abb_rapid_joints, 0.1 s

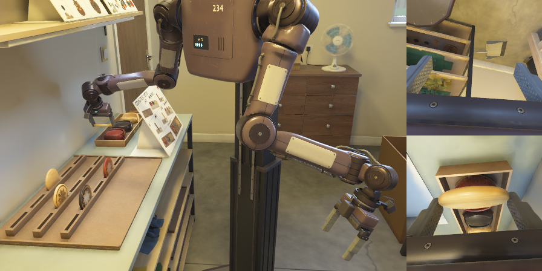R joints -22 28 59 70 -26 -78 -69, 86 -736 141, -37 -29 -88, 63 -78 0, 86. L joints 25 -7 137 94 -50 -103 -123, 86 412 70, 35 -29 -89, 64 77 0, 110. Torso joints 944. Base. Camera 895 693 696, -67 -64 -37, -69 73 -2
T_ROB_R: MoveAbsJ [-22.5,27.6,59.0,70.2,-26.5,-78.1,-68.8], vmax, fine, tool0;
T_ROB_R: g_MoveTo 86.3;
T_ROB_L: MoveAbsJ [25.3,-6.7,136.7,94.1,-49.7,-103.2,-123.1], vmax, fine, tool0;
T_ROB_L: g_MoveTo 110.0;
Set_torso [944.0];
Set_base [0.0,0.0,0.0];

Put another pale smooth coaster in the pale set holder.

T_ROB_R: MoveAbsJ [-22.5,27.6,59.3,70.0,-26.6,-77.9,-68.9], vmax, fine, tool0;
T_ROB_R: g_MoveTo 76.6;
T_ROB_L: MoveAbsJ [25.4,-6.5,137.3,94.2,-49.8,-103.4,-123.6], vmax, fine, tool0;
Set_base [-8.4,-6.8,0.0];
